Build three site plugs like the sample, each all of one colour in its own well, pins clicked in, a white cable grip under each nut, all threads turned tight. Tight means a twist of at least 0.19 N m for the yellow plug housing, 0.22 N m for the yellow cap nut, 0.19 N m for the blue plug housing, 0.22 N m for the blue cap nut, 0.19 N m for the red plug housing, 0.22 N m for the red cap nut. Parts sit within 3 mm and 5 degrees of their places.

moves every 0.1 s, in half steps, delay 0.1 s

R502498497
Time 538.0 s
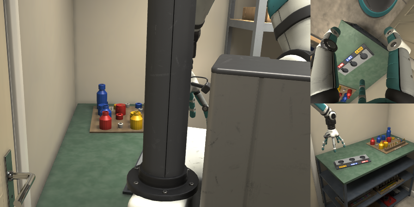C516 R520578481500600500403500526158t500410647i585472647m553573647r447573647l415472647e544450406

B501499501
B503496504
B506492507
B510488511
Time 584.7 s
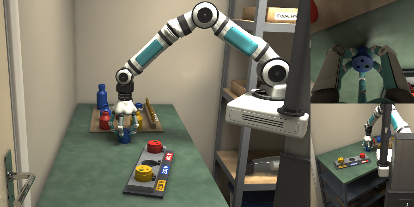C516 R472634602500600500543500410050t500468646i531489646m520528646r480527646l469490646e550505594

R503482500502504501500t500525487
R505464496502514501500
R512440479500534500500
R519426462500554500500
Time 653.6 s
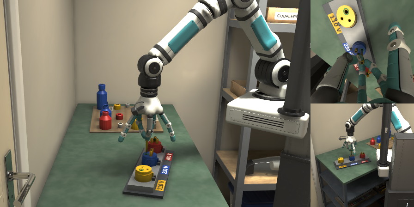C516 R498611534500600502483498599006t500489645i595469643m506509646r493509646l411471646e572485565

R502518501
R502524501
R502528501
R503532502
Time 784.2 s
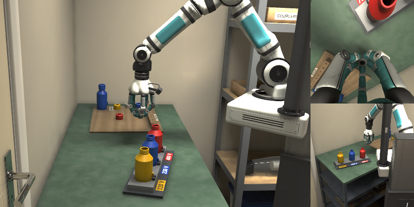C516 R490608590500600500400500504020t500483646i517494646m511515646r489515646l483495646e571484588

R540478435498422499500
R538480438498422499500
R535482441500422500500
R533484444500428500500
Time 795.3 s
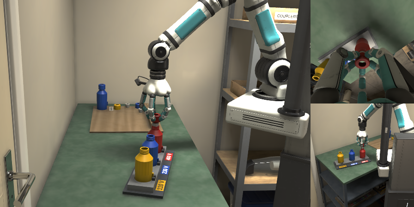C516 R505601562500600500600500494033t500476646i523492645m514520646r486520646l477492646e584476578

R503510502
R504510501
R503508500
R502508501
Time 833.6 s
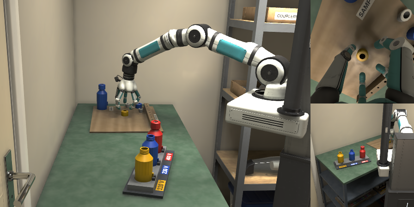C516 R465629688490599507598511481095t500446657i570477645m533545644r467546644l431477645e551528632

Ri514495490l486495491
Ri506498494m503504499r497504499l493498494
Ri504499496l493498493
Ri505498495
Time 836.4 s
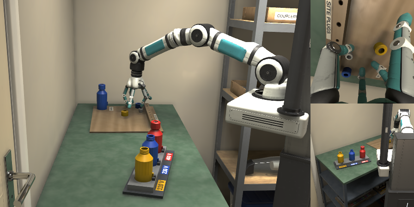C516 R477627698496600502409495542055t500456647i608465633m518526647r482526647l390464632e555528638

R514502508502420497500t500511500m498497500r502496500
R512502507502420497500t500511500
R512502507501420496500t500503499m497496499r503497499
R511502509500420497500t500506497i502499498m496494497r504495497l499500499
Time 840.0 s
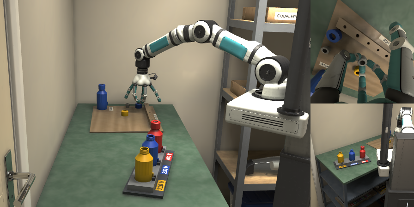C516 R486621700500600500479500402021t500483646i595469643m511515646r489515646l406470643e559524640

R513436391i496501502
R513454381498504499500
R515470375498504499500
R515478373
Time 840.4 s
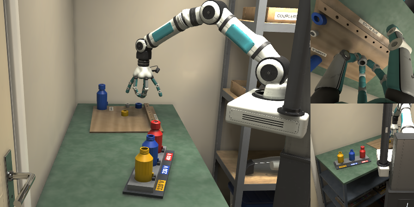C516 R488609677500600500477500403021t500483646i590471645m511515646r489515646l410471645e564503627

R515484373498502499500
R515486373498504499500
R515486373
R515486373498504499500
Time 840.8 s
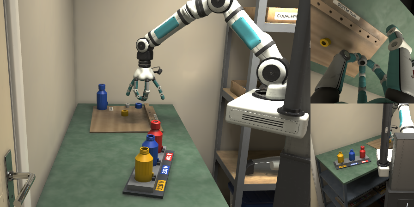C516 R490606649500600500474500403021t500483646i590471645m511515646r489515646l410471645e568491613

R517486374
R517486374499504502500
R515484373499504502500
R515484373
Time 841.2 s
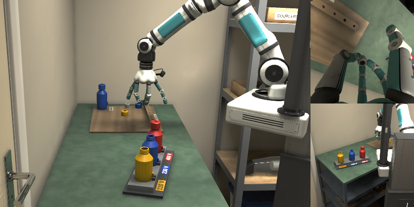C516 R493603622500600501472500404021t500483646i590471645m511515646r489515646l411471645e573483601

R514486374498502499500
R517486374498504499500
R517486374497504500500
R517486374497504500500
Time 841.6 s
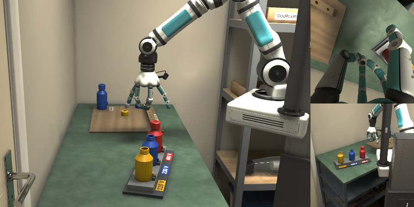C516 R495601594500600501469501405021t500483646i590471645m511515646r489515646l411471645e578479590

R517486374
R515486373498502499500
R515486373
R514490374499504502500
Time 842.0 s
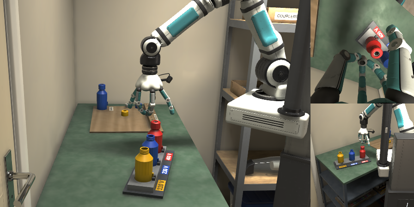C516 R498598567500600500467500405021t500483646i590471645m511515646r489515646l411471645e581478581

R516496378
R514502384497504500500
R512512403
R509522429t500514492i499500500m492487492
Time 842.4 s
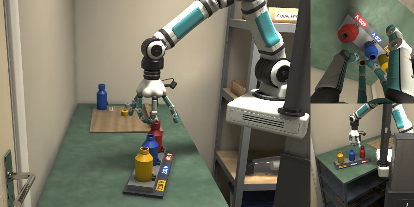C516 R500598541500600500465500406021t500483646i590471645m511515646r489515646l411471645e581479572

R506524459
R505520484
R502510497
hold
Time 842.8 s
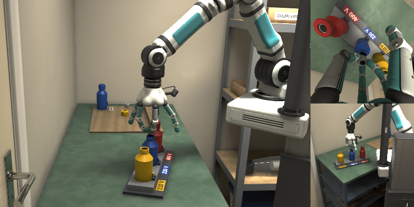C516 R501603533500600500465500406021t500482646i589471645m511515646r489515646l411471645e578481567

R502498501
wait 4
R503498502
hold
hold
hold
R502502501
R502506504498500499500
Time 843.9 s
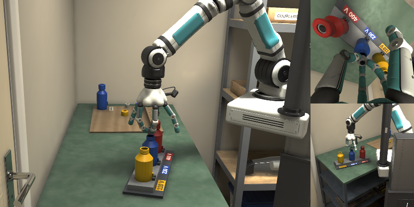C516 R501603533500600499465499406021t500482646i589471645m511515646r489515646l411471645e578482567

R502510504496500499500m491488491r508490493
R503510502
R504510501
R503510500
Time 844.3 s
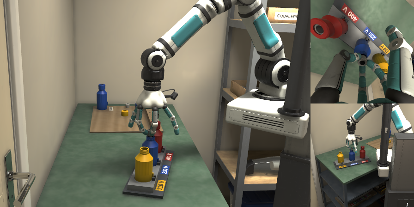C516 R501606534500600497465498406020t500482646i589471645m511515646r489515646l411471645e577482567

R503510500
R502508501
R502508501
hold
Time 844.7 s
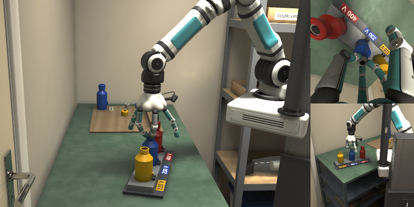C516 R500608534500600497465498406020t500482646i589471645m511515646r489515646l411471645e575483567

hold
R502498501
hold
hold
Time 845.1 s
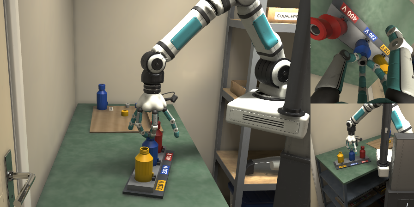C516 R500608534500600497465498406020t500482646i589471645m511515646r490515646l411471645e575483567

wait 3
R502498501
hold
hold
Rt500507496m495494496r504495497
R503500500t500501500m500499500r500499500
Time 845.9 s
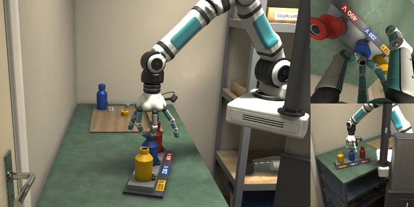C516 R500608534500600497465498406020t500482646i589471645m511515646r490515646l411471645e575483567

Rt500499500m500501500r500501500
Rm500501500r500501500
Rt500499499m500501499r500501499
Rr499501500
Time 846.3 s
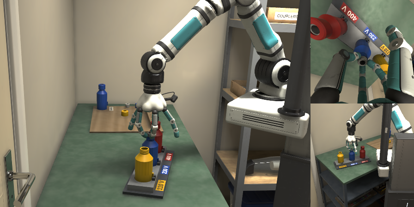C516 R500608534500600497465498406024t500480646i589471645m513516646r489517646l411471645e575483567

Rt500496500m502503500r497503500
Rt500496500m502503500
Rm501502500r499502500
Ri511496494m501501500r499501500l489496493
Rt500499501i513496492m500501501l487496492
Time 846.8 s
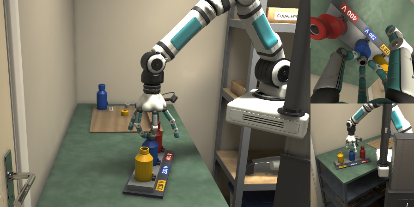C516 R500608534500600497465498406031t500476646i589471645m514519646r486519646l411471645e575483567

Ri517495490r499501501l487496492
Ri514496490l488496491
Ri510497492l490496492
Ri505498495l492497493
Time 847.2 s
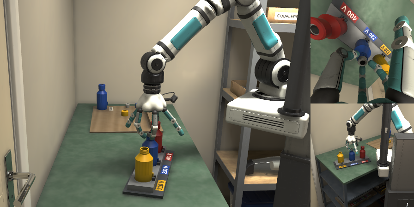C516 R500608534500600497465498406033t500475647i607465634m515520647r486520647l396466636e575483567

Ri504499496l495498496
Ri504499497
Rl499500499
Ri504499496
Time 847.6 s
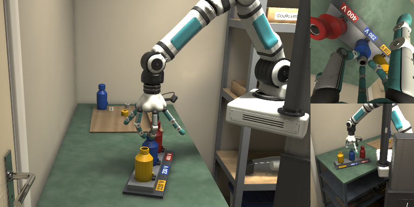C516 R500608534500600497465498406034t500475647i608465633m514520647r485520647l387463629e575483567

R503490502i503499497
R503472502l499500499
R501452518
R497436546502500501500
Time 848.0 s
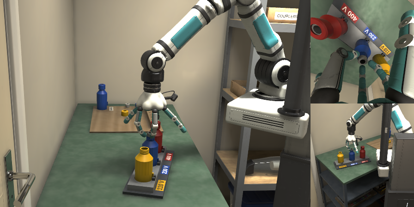C516 R500606534500600497465498406034t500475647i612464630m514520647r485520647l388464629e576482567

R495442582504498501500t500497500m502503500r498502500
R490464611504496501500t500493500m504505500r496505500
R486490626504498501500m504505500
R487506629504498501500m503504500r497504500
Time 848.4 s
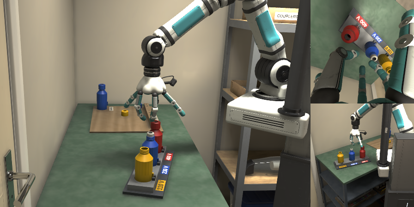C516 R499595549500600499466499406039t500472647i613464629m516522647r484522647l387464629e582478575

R488516627506498502500
R489520628506496502500
R489522628506496502500
R488520627505498504500
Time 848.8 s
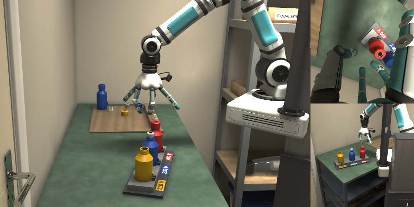C516 R496598577499600502468502405048t500468647i613464629m519526647r481526647l387464629e581477583

R488520627505498504500
R489520628506498502500
R489522628506498502500
R488522627506498502500
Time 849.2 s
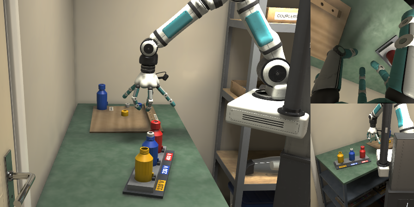C516 R494603604497600505470504405048t500468647i613464629m519526647r481526647l387464629e577480592

R488520627506496502500
R488520627506496502500
R488520627506498502500
R489522625506498502500
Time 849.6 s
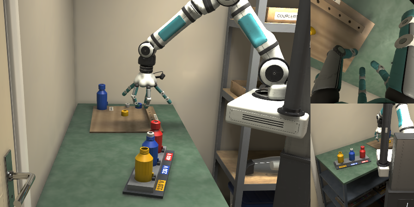C516 R491608631496600508472506404048t500468647i613464629m519526647r481526647l387464629e572484602

R491522627506498502500
R489520628506498502500
R488520627506496502500
R488520627506496502500
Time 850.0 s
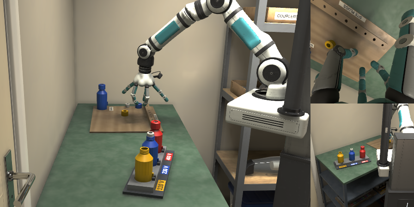C516 R489613659495599511474509404048t500468647i613464629m519526647r481526647l387464629e567492614

R488520627505498504500
R488520627505498504500
R489522625506498502500
R489522625506498502500
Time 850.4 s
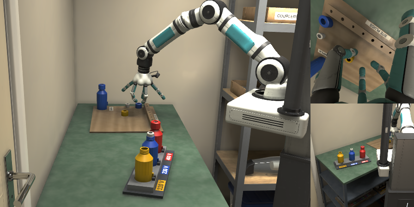C516 R486618686494599514476512404048t500468647i613464629m519526647r481526647l387464629e563504627

R487524624506498502500
R488526620506498502500
R489528605505498504500
R491530584503498502500
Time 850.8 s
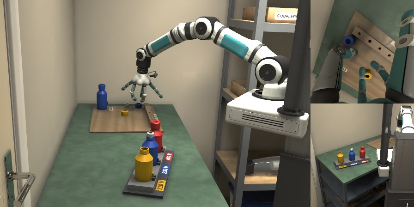C516 R484623713493598517477515404048t500468647i613464629m519526647r481526647l387464629e560523640

R493526558
R498522532
R500514513
hold
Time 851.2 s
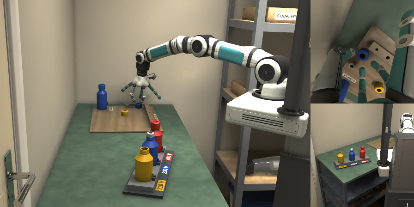C516 R482629726492598517478515404048t500468647i613464629m519526647r481526647l387464629e559542647

hold
hold
hold
hold
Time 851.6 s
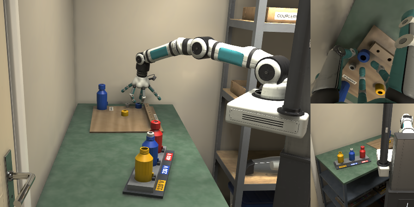C516 R482630727492598518478516404048t500468647i613464629m519526647r481526647l387464629e558543647

hold
hold
R502498497
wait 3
R501514498
R501530498
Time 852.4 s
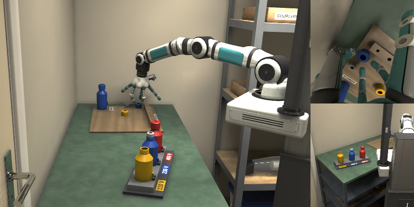C516 R482630727492598518478516404048t500468647i613464629m519526647r481526647l387464629e558542647

R501536498
R503526500
R504512498
R504502498
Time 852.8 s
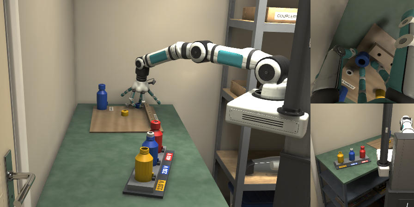C516 R482637727492598518478516404048t500468647i613464629m519526647r481526647l387464629e558548647

hold
Rt500502500m499499500r501498500
Rt500505500m497496500r504495500
Rt500505500m495493500
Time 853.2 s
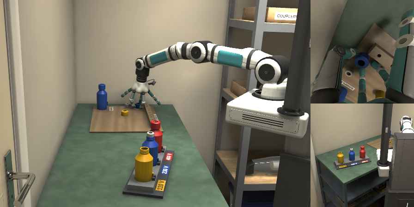C516 R482637727492598518478516404046t500469647i613464629m519525647r482525647l387464629e558548647

Rt500505500m497496500r504495500
Rt500505500m497496500r504495500
Rt500504498m498497498r502496498
Rt500512494i496501504m493491495r507491494l503501503
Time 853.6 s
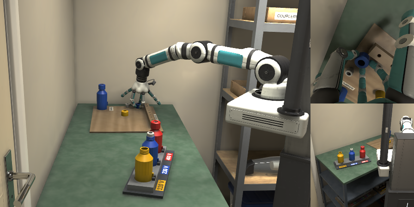C516 R482637727492598518478516404036t500474648i613464629m516521647r485521648l387464629e558548647

Rt500519489i494502505m489486491r511485490l505502505
Rt500521488i494502505m488485490r512484489l506502505
Ri494502505r511484490l506502505
Ri494502505l506502505
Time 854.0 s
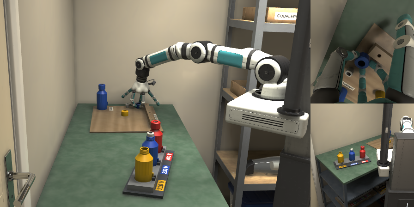C516 R482637727492598518478516404033t500476646i607465634m515520646r486521646l393465634e558548647

Rt500519490i494502505l506502505
Ri494502504l506502504
Ri495501503l506502504
Rl506502504
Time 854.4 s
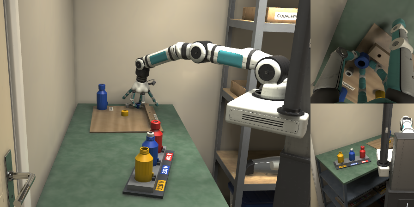C516 R482637727492598518478516404033t500476646i600468640m515520646r485520646l400468639e558548647

Ri495501503l506502504
hold
hold
R502482497
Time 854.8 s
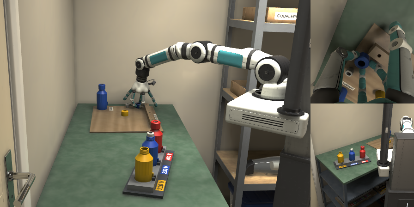C516 R482637727492598518478516404033t500476646i595469643m515520646r485520646l406470643e558548647

R503464490
R504448468
R508442443
R511442423
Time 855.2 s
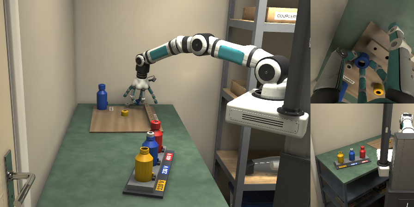C516 R482630722492598518478516404033t500476646i594469643m515520646r485520646l406470644e558539646

R515452403
R515460385
R517468377
R517472374
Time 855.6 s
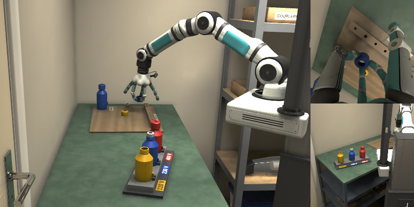C516 R484620701492598519478516404033t500476646i594469643m515520646r485520646l406470644e561514635

R518476372
R518478372
R518478372
R517476374498498499500
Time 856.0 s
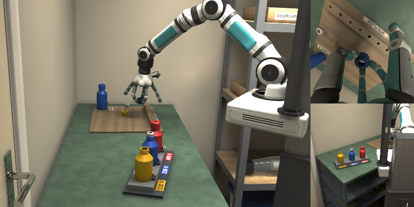C516 R487616674492598519478516404033t500476646i594469643m515520646r485520646l406470644e565498621

R517476374
R517478374
R518478375
R518478375
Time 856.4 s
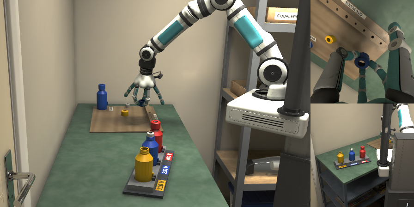C516 R490611646492598519479517404033t500476646i594469643m515520646r485520646l406470644e569488607

R517478374
R517478374
R517476374
R517476374i499501500r512484490
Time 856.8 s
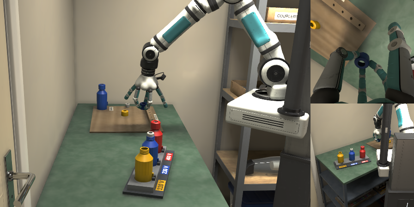C516 R492607619492598519479517404033t500476646i594469643m515520646r485520646l406470644e575481595

R515476375
R517478374i498501501
R517478374i497501501
R517478374
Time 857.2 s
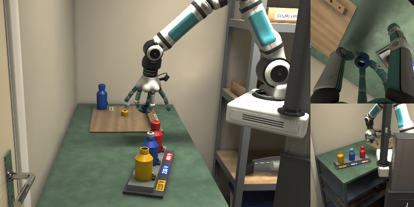C516 R495602592492598519479517404033t500476646i593470644m515520646r486520646l406470644e580478585

R517476374
R517478374i499500501m488486491
R517480374498498499500
R515482375
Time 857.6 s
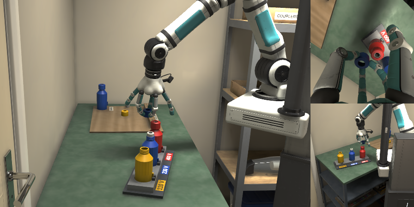C516 R498598565492598519479517404033t500476646i590471645m514520646r486520646l406470644e583477577

R517488379
R516498388
R513510409
R509518436
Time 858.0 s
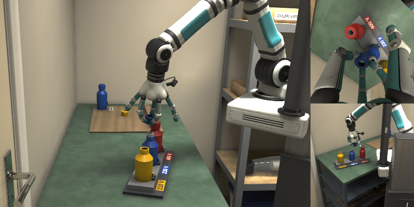C516 R500596540492598519480517404033t500476646i590471645m514520646r486520646l406470644e582479568

R506520466
R504518488
hold
hold
